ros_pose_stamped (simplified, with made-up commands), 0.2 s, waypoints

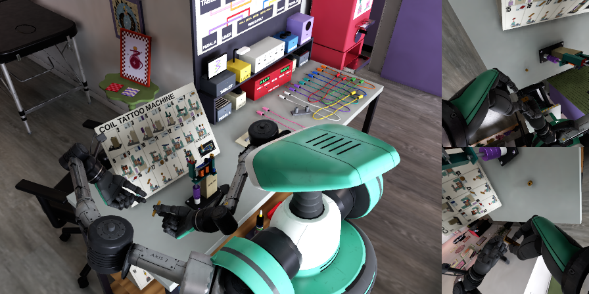R 421 128 1071, 89 43 17, 23 -10 -97, 0, tips 15 36 124, 16 57 125, 6 45 63, -10 43 56, -22 42 51. L 480 136 1090, -86 -44 -26, -31 4 95, 11, tips 15 -28 124, 15 -65 126, 7 -43 74, -10 -41 65, -21 -39 60. Base. Camera -223 566 1950, 51 -56 -65, -74 -67 0
right_pose: {position: {x: 0.4208, y: 0.1279, z: 1.0709}, orientation: {x: -0.578, y: 0.287, z: -0.466, w: 0.605}}
right_gripper: {position: 0.0001}
right_thumb: {thumb_x: 0.0151, thumb_y: 0.0359, thumb_z: 0.1239}
right_index: {index_x: 0.0159, index_y: 0.0571, index_z: 0.1253}
right_middle: {middle_x: 0.0064, middle_y: 0.0448, middle_z: 0.0625}
right_ring: {ring_x: -0.0100, ring_y: 0.0430, ring_z: 0.0557}
right_little: {little_x: -0.0219, little_y: 0.0421, little_z: 0.0506}
left_pose: {position: {x: 0.4800, y: 0.1363, z: 1.0899}, orientation: {x: 0.638, y: -0.472, z: -0.271, w: 0.544}}
left_gripper: {position: 0.0112}
left_thumb: {thumb_x: 0.0150, thumb_y: -0.0281, thumb_z: 0.1243}
left_index: {index_x: 0.0155, index_y: -0.0655, index_z: 0.1256}
left_middle: {middle_x: 0.0065, middle_y: -0.0431, middle_z: 0.0742}
left_ring: {ring_x: -0.0101, ring_y: -0.0406, ring_z: 0.0652}
left_little: {little_x: -0.0212, little_y: -0.0390, little_z: 0.0598}
base: {forward: 0.0000, left: 0.0000, turn_left: 0.000}

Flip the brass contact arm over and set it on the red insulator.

right_pose: {position: {x: 0.4203, y: 0.1276, z: 1.0710}, orientation: {x: -0.577, y: 0.291, z: -0.463, w: 0.607}}
right_gripper: {position: 0.0005}
right_thumb: {thumb_x: 0.0170, thumb_y: 0.0525, thumb_z: 0.1177}
right_index: {index_x: 0.0188, index_y: 0.0409, index_z: 0.1187}
right_middle: {middle_x: 0.0063, middle_y: 0.0449, middle_z: 0.0632}
right_ring: {ring_x: -0.0101, ring_y: 0.0432, ring_z: 0.0556}
right_little: {little_x: -0.0215, little_y: 0.0421, little_z: 0.0505}
left_pose: {position: {x: 0.4912, y: 0.1422, z: 1.0935}, orientation: {x: 0.638, y: -0.472, z: -0.272, w: 0.544}}
left_gripper: {position: 0.0110}
left_thumb: {thumb_x: 0.0151, thumb_y: -0.0280, thumb_z: 0.1243}
left_index: {index_x: 0.0150, index_y: -0.0660, index_z: 0.1248}
left_middle: {middle_x: 0.0064, middle_y: -0.0433, middle_z: 0.0737}
left_ring: {ring_x: -0.0102, ring_y: -0.0407, ring_z: 0.0654}
left_little: {little_x: -0.0207, little_y: -0.0391, little_z: 0.0597}
base: {forward: 0.0000, left: 0.0005, turn_left: 0.000}
